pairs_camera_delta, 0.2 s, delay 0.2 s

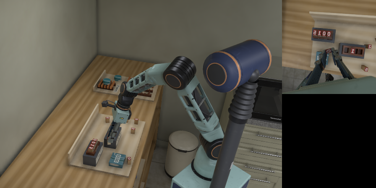R -148 209 1458, -34 82 46, -17 -53 83, 21. Camera 1091, 7 -84 -53

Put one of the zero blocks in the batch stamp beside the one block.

position x=+9 y=-77 z=+43 rotation rx=+2.3 ry=-36.7 rz=-23.6 grip=-10
